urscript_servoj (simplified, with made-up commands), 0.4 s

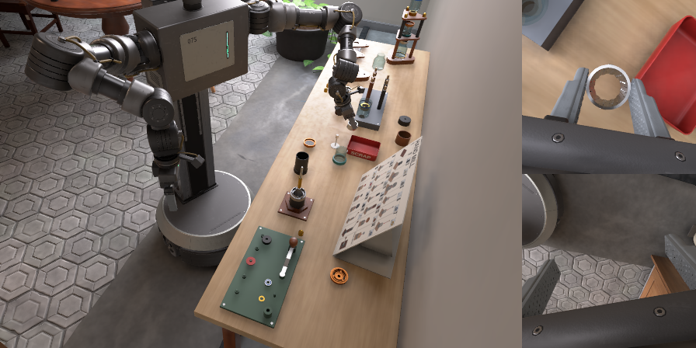R joints -52 136 39 119 -58 13 101, 458 -357 962, 0 0 -100, 83 -56 0, 110. L joints 85 67 -118 114 -64 -44 8, 436 529 796, 31 39 -87, 79 -61 0, 43. Torso joints 715. Base. Camera 1163 -645 1764, -53 47 -70, 64 77 3
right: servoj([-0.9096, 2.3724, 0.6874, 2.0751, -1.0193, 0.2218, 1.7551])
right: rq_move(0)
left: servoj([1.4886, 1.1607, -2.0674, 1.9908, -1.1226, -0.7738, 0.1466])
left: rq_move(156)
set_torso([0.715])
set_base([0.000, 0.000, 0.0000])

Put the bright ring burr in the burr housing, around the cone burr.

right: servoj([-0.9081, 2.3718, 0.6874, 2.0763, -1.0199, 0.2219, 1.7556])
left: servoj([1.6794, 1.0340, -2.0208, 2.1484, -1.2967, -0.6683, 0.1195])
left: rq_move(170)
